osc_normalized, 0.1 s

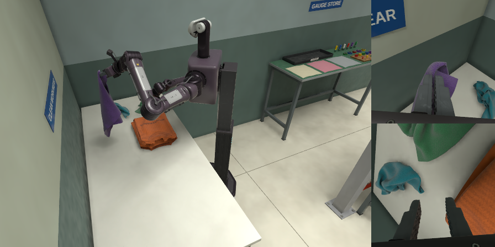R 501 -95 987, 60 -22 -77, -72 27 -64, 33. L 598 250 1373, 89 -15 -43, -16 -99 0, 3. Base. Camera -161 1335 1921, 20 -78 -60, -97 -23 -3

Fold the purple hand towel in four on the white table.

[0.000, 0.000, 0.000, 0.000, 0.000, 0.000, 0.40, 0.004, -0.008, 0.000, 0.000, 0.000, 0.000, 0.95, 0.000, 0.000, 0.000]
